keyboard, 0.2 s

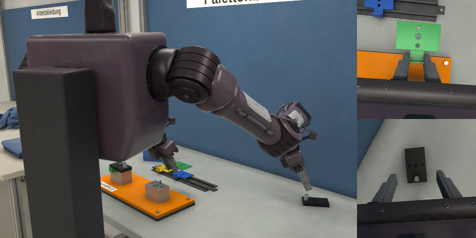R 417 528 1238, 44 89 -10, -22 0 -98, 70. L -38 491 1313, 34 89 31, 67 0 -74, 23. Base. Camera 605, -1 23 97, 100 3 0

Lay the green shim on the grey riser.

L> a31 r2 s29 x23
